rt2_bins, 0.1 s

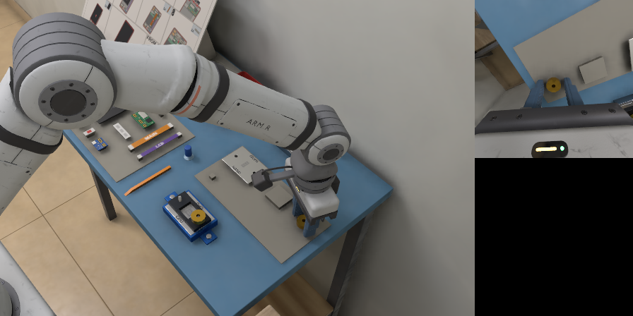R 583 -259 18, 0 1 -100, 40 92 1, 37. Camera 145 -549 792, 44 47 -76, 73 -69 0

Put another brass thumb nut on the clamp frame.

0 128 128 128 128 128 128 210
